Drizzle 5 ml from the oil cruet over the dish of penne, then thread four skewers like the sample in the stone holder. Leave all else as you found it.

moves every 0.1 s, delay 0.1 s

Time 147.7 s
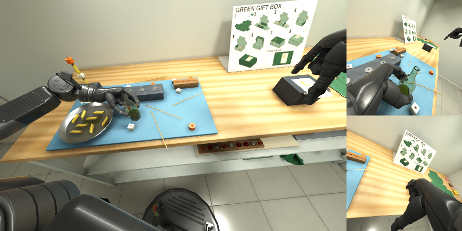C552 R577546310494600501535502594072t515488623i515605624m506544574r490540566l478539560e628527240 L457583327567557453443500418041t516483625i523428625m506427625r490457556l478458551e370556264 E520543

R490502498500505512500e502501496
R488502498500506514500e503501494
R486502497500507515500e502502496
R485503497499508517500e502504497
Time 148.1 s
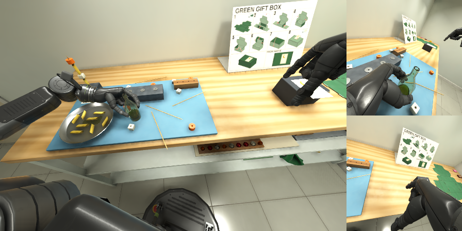C552 R571547309477597502542509591072t515488623i515605624m506544574r490540566l478539560e628528239 L457583327567557453443500418041t516483625i523428625m506427625r490457556l478458551e370556264 E520543

R483501497499509519500e503502494
R482500495498510520500
R481500494497511522500
R481499494495513524500e503506495
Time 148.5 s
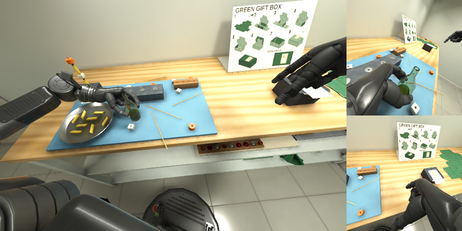C552 R563547308452587504549523584072t515488623i515605624m506544574r490540566l478539560e630529237 L457583327567557453443500418041t516483625i523428625m506427625r490457556l478458551e370556264 E520543

R480498494494514525500e503503493
R479496494492515527500e503503493
R480494493490515528500e503504493
R481493492488517529500e504505492
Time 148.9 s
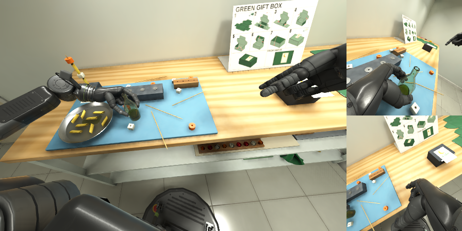C552 R553545305424564510552550569072t515488623i515605624m506544574r490540566l478539560e631531234 L457582326567557453443500418041t516483625i523428625m506427625r490457556l478458551e370556263 E520543

R482492491486518530500e503505491
R482491491484518532500e504506491
R484490492481519532500e505506491
R486489492478519533500e504506491
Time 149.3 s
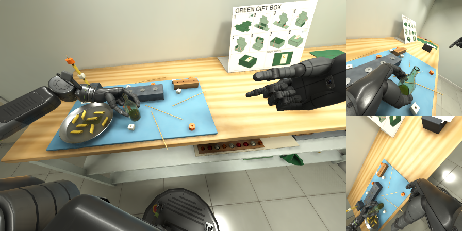C552 R544541302407530522537583543072t515488623i515605624m506544574r490540566l478539560e633533231 L457583327567557453443500418041t516483625i523428625m506427625r490457556l478458551e370556264 E520543

R487488492475519533500
R489488492473520534500 Lt499477495i499510498
R491488492471519534500
R492488492468519534500
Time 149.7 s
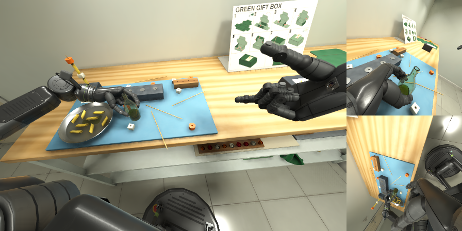C552 R539535300410498544498600502072t515488623i515605624m506544574r490540566l478539560e634536227 L457582327567557453443500418041t516483625i523428625m506427625r490457556l478458551e370556264 E520543

R494488492465518534500
R496489493463517535500
R498487496462517538500
R499479505467516541500
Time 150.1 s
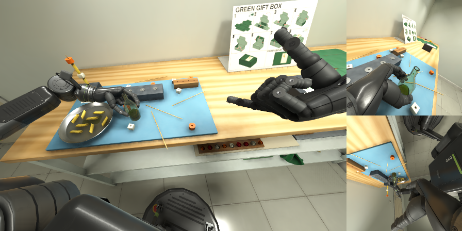C552 R537530298430487570448576462072t515488623i515605624m506544574r490540566l478539560e635538223 L457582327567557453443500418041t515483624i524428625m506427625r490457556l478458551e370556264 E520543

R503470518478516540500e501501496
R509466528490516535500e500499501
R516466533497518531500e500500504
R523469534498519531500e499500506
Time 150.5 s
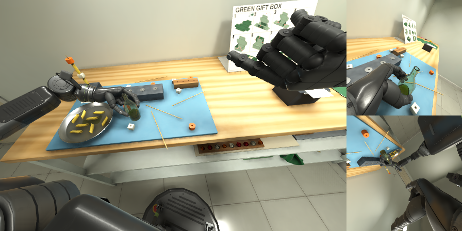C552 R540517307459479588410524464072t515488623i515605624m506544574r490540566l478539560e636539221 L457583327568557453443500418041t515483624i524428625m506427625r490457556l478458551e370556264 E520543

R530474533498519530500e500499504
R537478532497521530500e499499505
R544478530495521532500e500499504
R555481532491523534500
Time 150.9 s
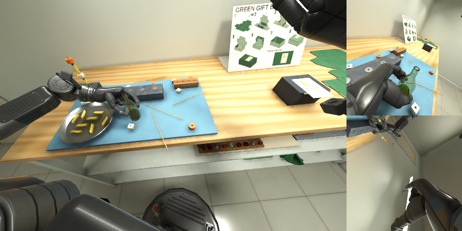C552 R555506321496474596402481491072t515488623i515605624m506544574r490540566l478539560e635538223 L457583327567557453443500418041t515483624i524428625m506427625r490457556l478458551e370556264 E520543

R563484530489524537500
R569491526487525539500
R569497518486524536500
R564498508487521530500
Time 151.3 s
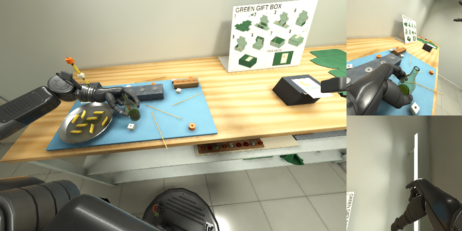C552 R583503333537501593429436529072t515488623i515605624m506544574r490540566l478539560e634536225 L457583327567557453443500418041t515483624i524428625m506427625r490457556l478458551e370556264 E520543

R556495497489517523500
R549491489490513519500
R542490485491510517500
R537491483491507517500e500491481
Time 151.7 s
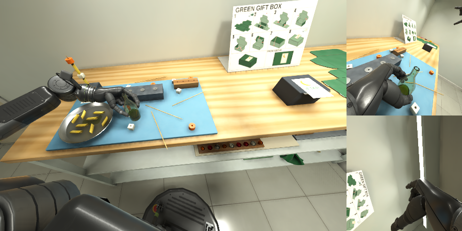C552 R606502331552530580462425553072t515488623i515605624m506544574r490540566l478539560e634533221 L457583327567557453443500418041t515483624i524428625m506427625r490457556l478458551e370556264 E520543

R532492481492505517500
R526493480492504516500
R521496480492503516500
R517502481492502518500e500498486
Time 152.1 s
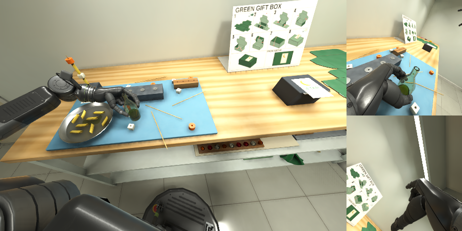C552 R618500323547552571484426565072t515488623i515605624m506544574r490540566l478539560e635530214 L457583327567557453443500418041t515483624i524428625m506427625r490457556l478458551e370556264 E520543

R515513482490503523500e500499487
R511527483487506528500e500499489
R507537484485509530500e500500493
R503540483484510529500e500501495
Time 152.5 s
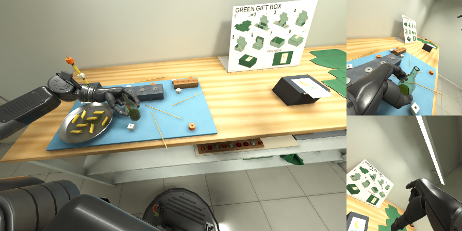C552 R623509315529576558513436576072t515488623i515605624m506544574r490540566l478539560e635530209 L457583327567557453443500418041t515483624i524428625m506427625r490457556l478458551e370556264 E520543

R501538483484510527500e500501497
R499534482485511524500e500500496
R498529482486510521500
R497525482487509518500
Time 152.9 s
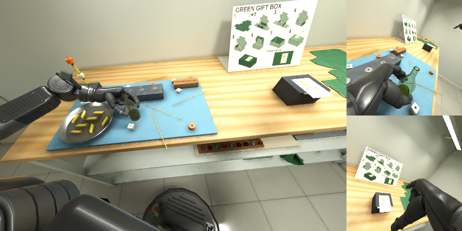C552 R622525307504593537544465582072t515488623i515605624m506544574r490540566l478539560e635530207 L457583327567557453443500418041t515483624i524428625m506427625r490457556l478458551e370556264 E520543

R497521484488508516500
R496517486490507513500
R496513488491506510500
R497510490493505508500
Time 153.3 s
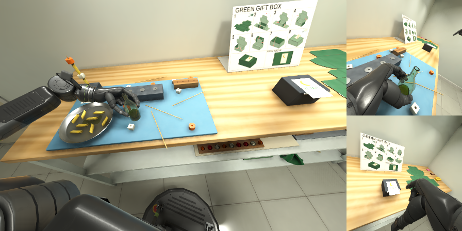C552 R620534300487596523559489580072t515488623i515605624m506544574r490540566l478539560e635531206 L457583327567557453443500418041t515483624i524428625m506427625r490457556l478458551e370556264 E520543

R498507492495503506500
R499505495496502504500
R499502497
hold
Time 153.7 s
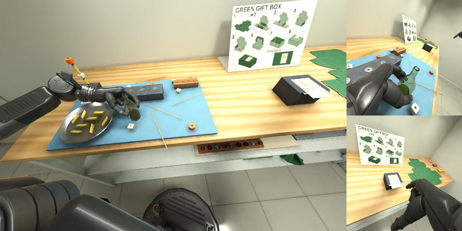C552 R619537297480597517563500578072t515488623i515605624m506544574r490540566l478539560e635532205 L457583327567557453443500418041t515483624i524428625m506427625r490457556l478458551e370556264 E520543

hold
hold
hold
hold
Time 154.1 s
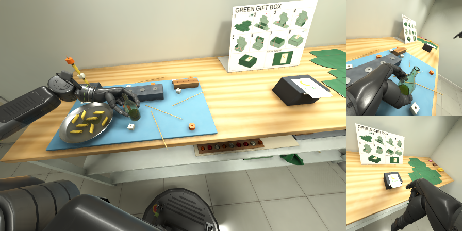C552 R619537296480597516563500578072t515488623i515605624m506544574r490540566l478539560e635532205 L457583327567557453443500418041t515483624i524428625m506427625r490457556l478458551e370556264 E520543

hold
hold
hold
hold
